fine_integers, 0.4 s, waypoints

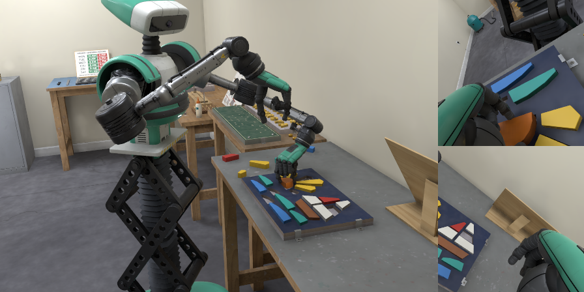R 476 -262 1220, 1 0 -100, 87 49 1, 27, tips 15 18 125, 15 76 126, 7 44 74, -10 40 66, -21 39 60. L 455 103 887, -2 -3 -100, 75 66 -3, 20, tips 16 -23 124, 15 -72 126, 6 -44 67, -10 -41 60, -21 -40 54. Base. Camera 665 -1371 1522, -28 90 -32, 96 28 -5
47558,-26162,121976,15747,27085,71,2671,1517,1802,12453,1512,7575,12569,655,4371,7445,-1019,4012,6611,-2126,3948,5971,45466,10278,88684,-12850,-28621,510,2022,1552,-2284,12430,1519,-7220,12560,637,-4394,6662,-971,-4112,5978,-2141,-4023,5405,0,0,0

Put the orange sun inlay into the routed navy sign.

47629,-26147,121924,15749,27091,68,2712,1512,1754,12456,1513,7572,12567,655,4375,7414,-1031,4105,6486,-2095,3950,5987,45539,10240,87838,-12842,-28620,376,601,1436,-2762,12335,1618,-6497,12459,635,-4394,6653,-990,-4050,6023,-2105,-4022,5400,-31,44,7
